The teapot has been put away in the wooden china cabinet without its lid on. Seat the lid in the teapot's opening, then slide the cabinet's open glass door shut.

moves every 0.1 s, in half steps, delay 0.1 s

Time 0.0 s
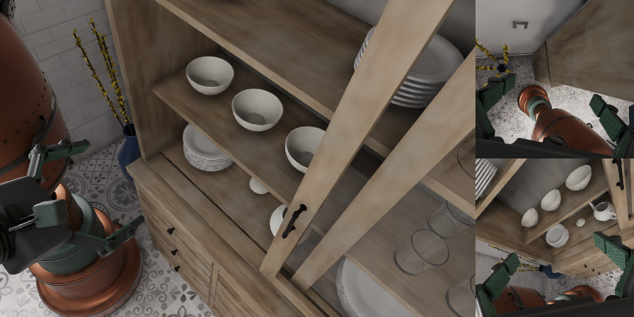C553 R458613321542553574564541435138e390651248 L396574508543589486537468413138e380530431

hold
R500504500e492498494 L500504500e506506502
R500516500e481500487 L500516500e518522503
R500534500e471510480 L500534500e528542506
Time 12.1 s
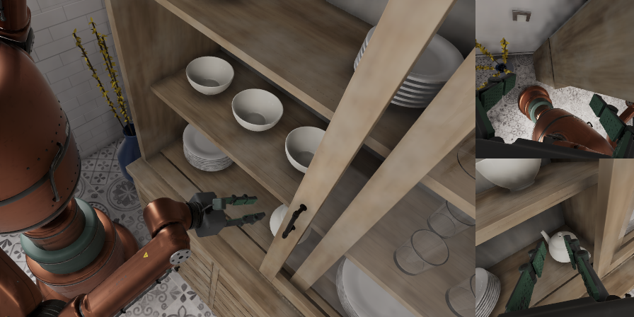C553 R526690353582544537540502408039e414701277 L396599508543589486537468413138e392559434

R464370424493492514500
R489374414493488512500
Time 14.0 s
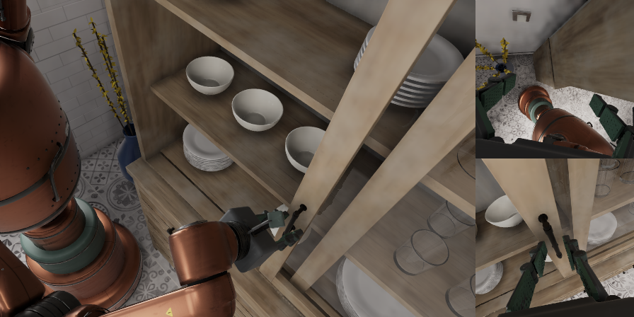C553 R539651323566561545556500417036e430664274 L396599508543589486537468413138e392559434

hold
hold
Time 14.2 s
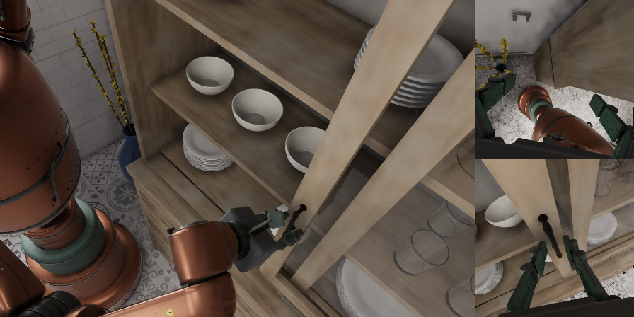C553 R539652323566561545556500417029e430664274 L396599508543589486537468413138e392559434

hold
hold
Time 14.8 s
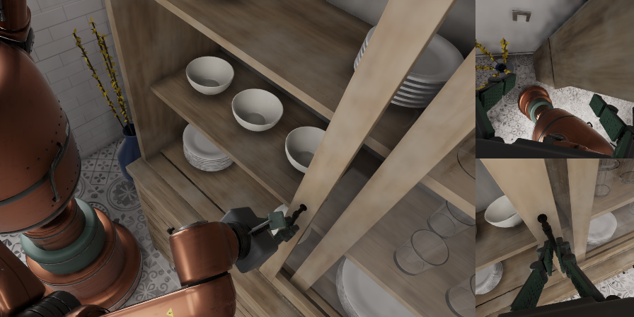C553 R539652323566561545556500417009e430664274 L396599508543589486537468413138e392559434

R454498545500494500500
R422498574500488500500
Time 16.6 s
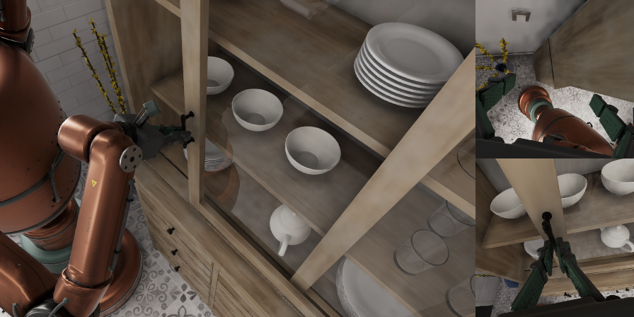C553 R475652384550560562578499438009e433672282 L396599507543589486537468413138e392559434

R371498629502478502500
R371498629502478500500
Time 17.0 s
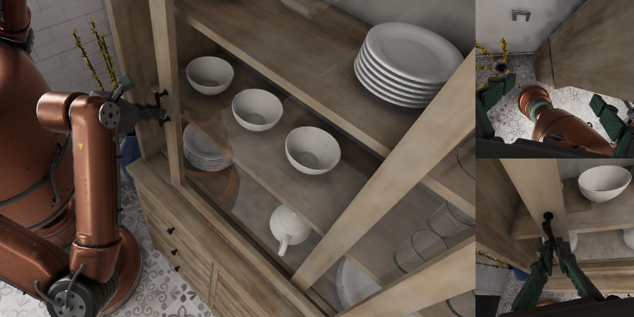C553 R455652404543561567584499446009e442667298 L396599507543589486537469413138e392559434

R382498617502478500500
R397498600502482500500
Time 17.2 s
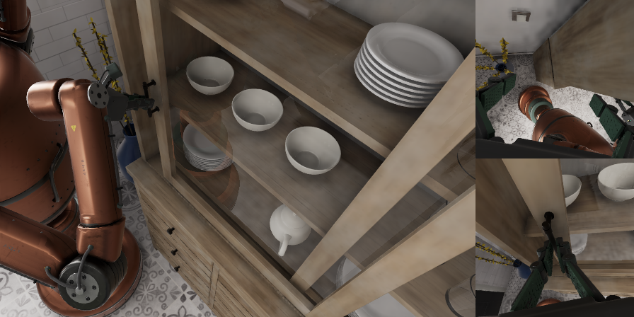C553 R446652412540561569587499450009e445665306 L396599507543589486537468413138e392559434

R417498583502484500500
R432498568
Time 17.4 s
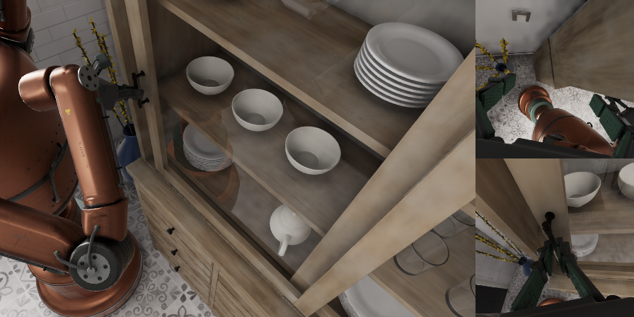C553 R439652419537561570589499453009e447663313 L396599508543589486537468413138e392559434

R443498557502488500500
R447498553
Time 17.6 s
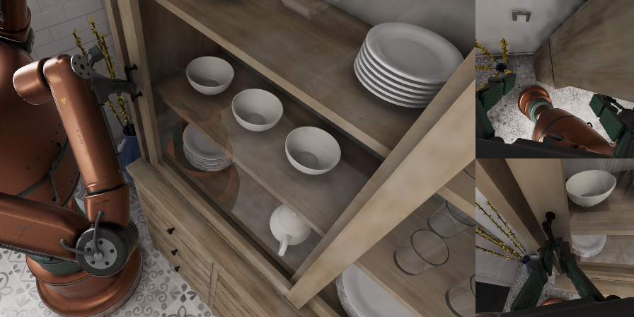C553 R436652423536561571589499455009e448662315 L396599508543589486537468413138e392559434

R449498551502490500500
R458498542
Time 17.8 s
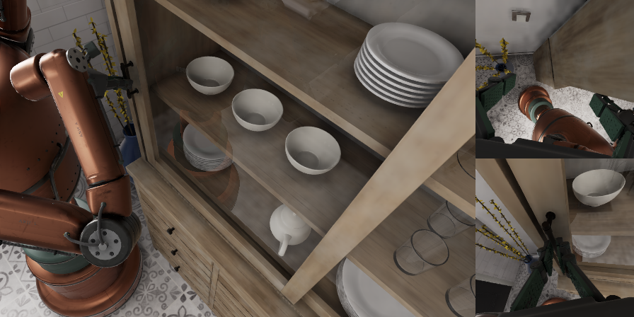C553 R433652426535561571590499457009e449660319 L396599507543589486537468413138e392559434

Re502504536
hold
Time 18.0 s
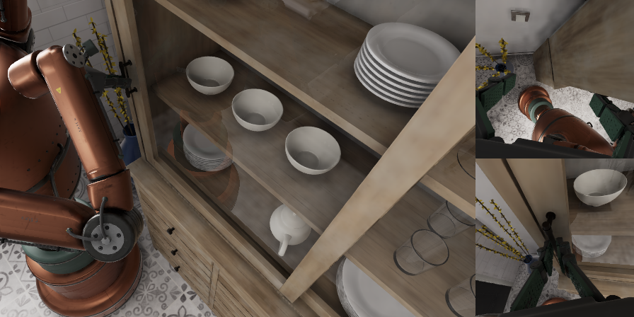C553 R432652426536561571589499455009e449658322 L398599506543589486537469413138e392559434

hold
hold
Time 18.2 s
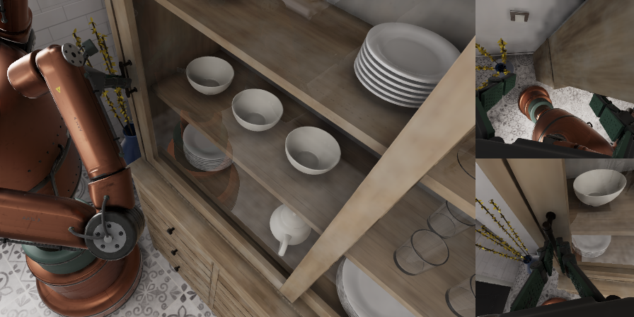C553 R432652426537561570589498455010e449659323 L397599506543589486537469413138e392559434

R462498538504486502500
hold
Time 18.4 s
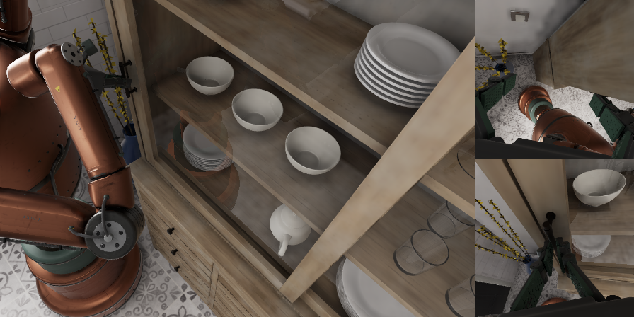C553 R432652426537561570589498455010e449659323 L397599506543589486537469413138e392559434

hold
hold
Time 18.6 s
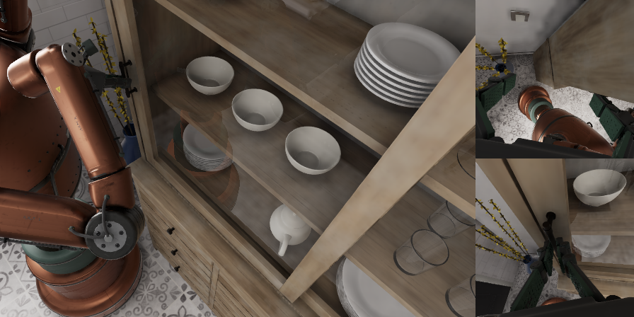C553 R432652426536561570589498455010e449659323 L397599506543589486537469413138e392559434

R479500521502494502510
R494502506500500500524
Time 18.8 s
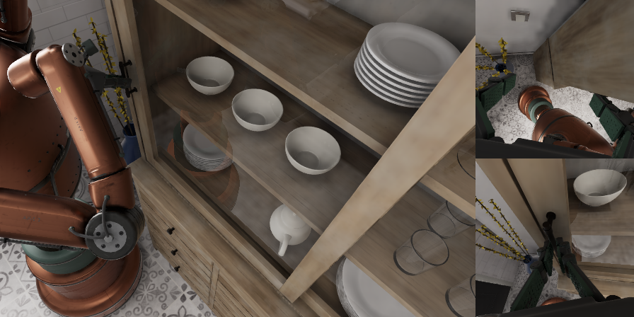C553 R432652426536561570589498455010e449659323 L397599506543589486537469413138e392559434

R500502502
hold
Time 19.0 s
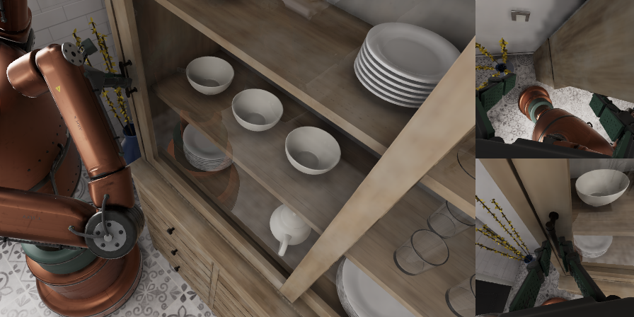C553 R431651427536561571590498456023e449659323 L396599507543589486537469413138e392559434

hold
R509498485500500502504
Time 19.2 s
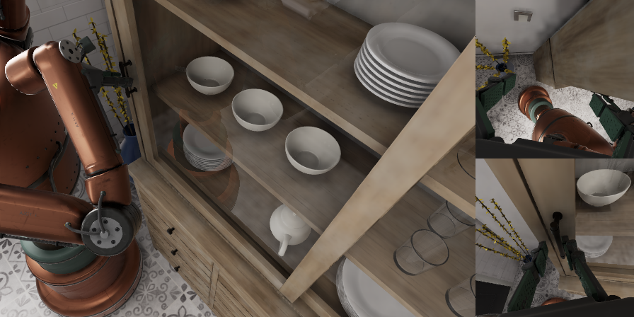C553 R431652428536561570589498455034e449659321 L395599509543589486537468413138e392559434

R495488478500500500500
R482476467500500500506
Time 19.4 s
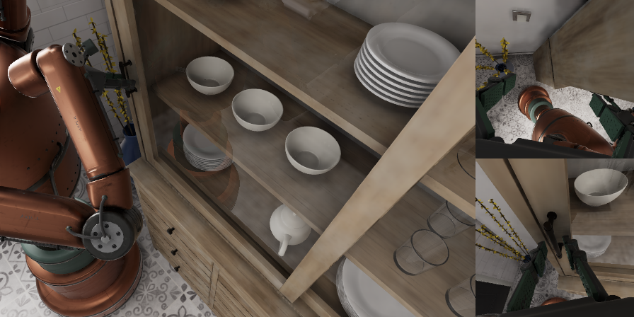C553 R432652426536561570589498455037e449660321 L396599508543589486537468413138e392559434

R471466444
R465464420500500500506
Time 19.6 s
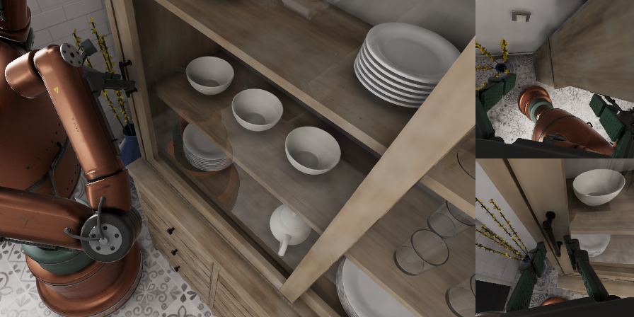C553 R430650424536561570589498455043e449658318 L396599508543589486537468413138e392559434

R462468402e489462418
R462476398500500500503e481462405
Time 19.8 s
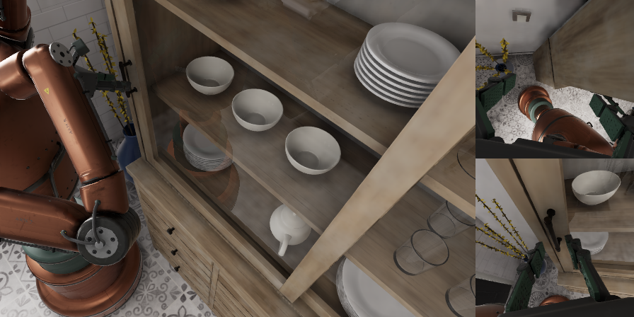C553 R428647417536561570589499455047e448656314 L396599508543589486537468413138e392559434

R465484410
R472490425
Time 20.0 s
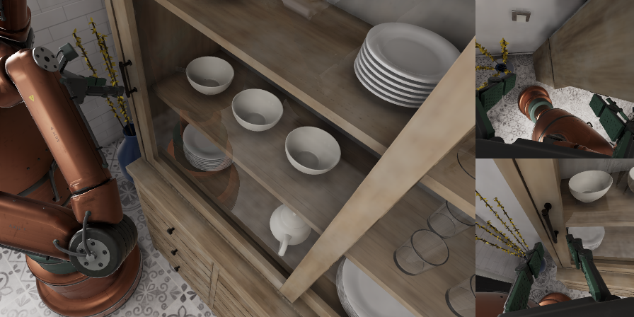C553 R426646411537561570589498455050e448654309 L396599508543589486537468413138e392559434

R483496453
R493498474
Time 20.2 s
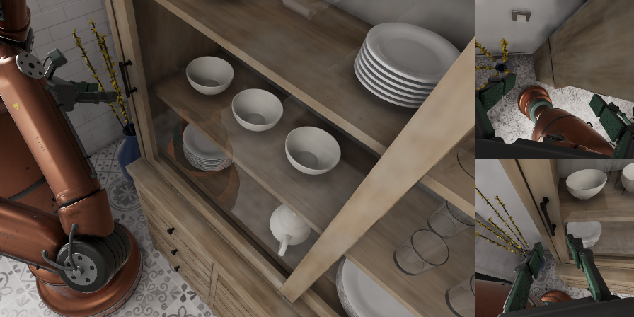C553 R423644405537561571589498455050e446652303 L396599508543589486537468413138e392559434

hold
hold
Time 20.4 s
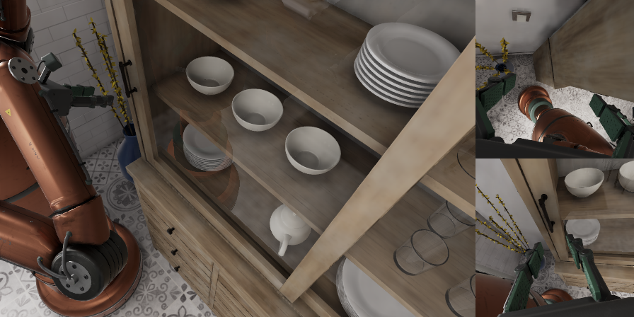C553 R423644402536561570589499455050e445653301 L396599508543589486537468413138e392559434

hold
hold
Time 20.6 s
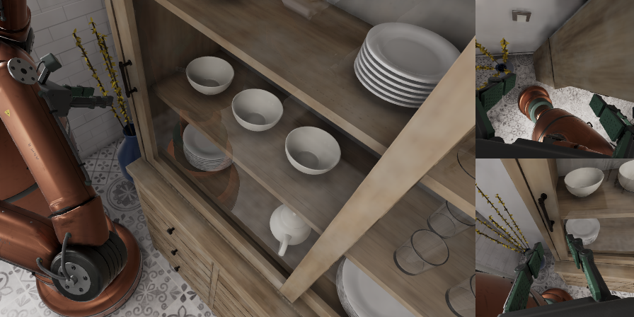C553 R423644402536561570589498455050e445652300 L396599508543589486537468413138e392559434

hold
hold
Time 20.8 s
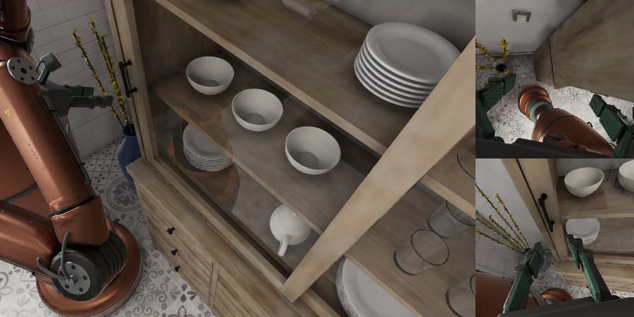C553 R422644402536561570589498455050e445652300 L396599508543589486537468413138e392559434

hold
hold
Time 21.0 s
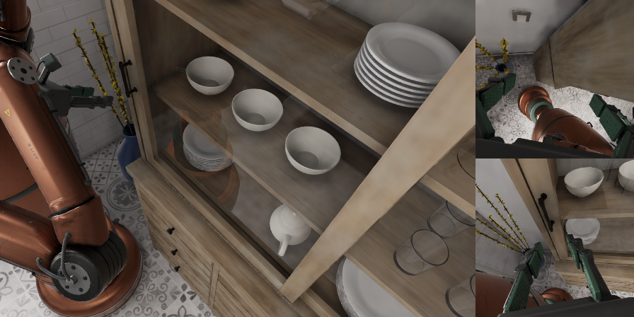C553 R423644402536561570589498455050e445652300 L396599508543589486537468413138e392559434

hold
hold
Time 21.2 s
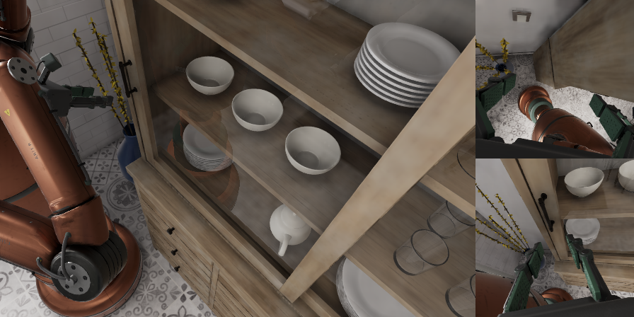C553 R422644402536561570589498455050e445652300 L396599508543589486537468413138e392559434

hold
hold
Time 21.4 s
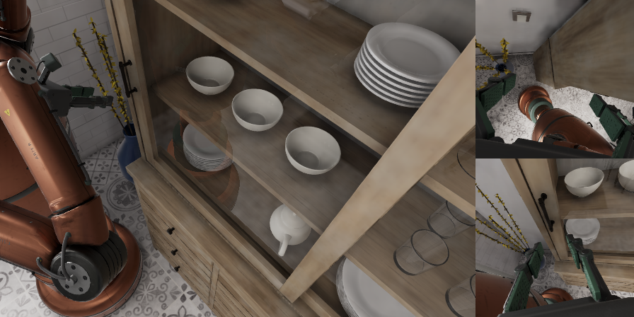C553 R422644402536561570589498455050e445652300 L396599508543589486537468413138e392559434

done
